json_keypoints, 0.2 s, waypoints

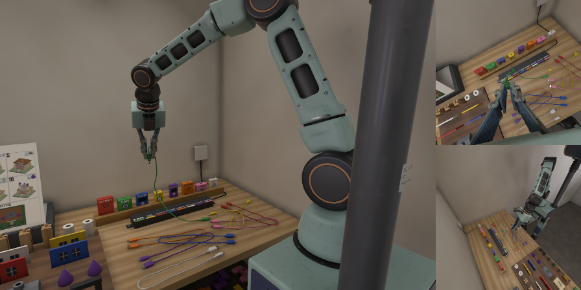R 598 152 311, 45 -13 -89, -31 -95 -1, 10. Camera -192 448 518, 78 -58 -22, -59 -80 0
{"arm": {"points": [544.2, 168.0, 417.2, 602.3, 166.3, 311.2, 593.1, 137.8, 310.8]}}

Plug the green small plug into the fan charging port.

{"arm": {"points": [558.3, 192.8, 379.6, 621.5, 188.3, 277.3, 616.2, 169.1, 276.8]}}
